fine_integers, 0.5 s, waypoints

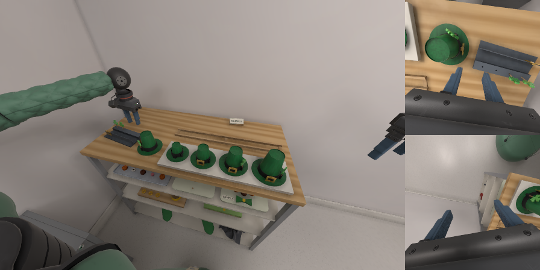R 551 -453 217, 0 0 -100, -42 91 0, 89. L 615 506 130, -4 0 -100, 13 99 0, 43. Base. Head 14 39. Camera 141 21 519, 75 19 -64, 25 -97 0
55071,-45316,21663,6791,-30652,0,8921,61455,50560,13042,-2042,-30935,16,4314,0,0,0,2488,6871

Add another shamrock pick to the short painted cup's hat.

55099,-45246,21691,6789,-30647,15,8921,65245,63965,10128,-2660,-30766,-99,4314,-2,-5,0,2507,6877
